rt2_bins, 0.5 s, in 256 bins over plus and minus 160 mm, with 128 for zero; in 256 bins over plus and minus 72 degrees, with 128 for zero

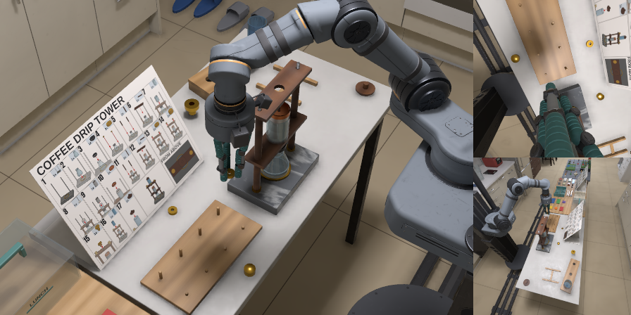R 476 269 246, 0 2 -100, 92 39 1, 22. Base. Camera -72 1065 1369, 37 -56 -74, -83 -55 0

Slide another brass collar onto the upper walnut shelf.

0 142 69 195 128 128 128 219 128 128 128
